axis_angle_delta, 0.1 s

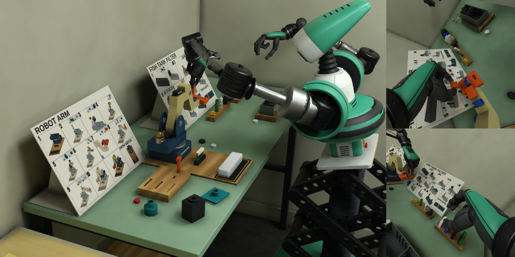R 449 -411 232, 26 45 -85, 85 31 42, 30, tips 15 24 125, 23 69 125, 6 70 125, -10 40 66, -22 39 60. L 607 16 202, 24 8 -97, 3 100 9, 6, tips 15 -32 124, 16 -62 126, 6 -45 62, -11 -43 55, -22 -42 51. Base. Camera -161 1858 910, 35 -84 -41, -92 -39 2

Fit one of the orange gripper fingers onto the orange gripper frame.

right position: 0.0 0.0 0.0; gripper: 3.1; thumb: 0.0 0.0 0.0; index: 0.0 0.0 0.0; middle: 0.0 -0.1 0.0; ring: 0.0 0.0 0.0; little: 0.0 0.0 0.0
left position: 0.0 0.1 -0.7; gripper: 0.0; thumb: 0.1 -1.1 -0.3; index: 0.1 1.2 -0.3; middle: 0.0 0.0 0.0; ring: 0.0 0.0 0.0; little: 0.0 0.0 0.0
base: 0.0 0.0 0.0
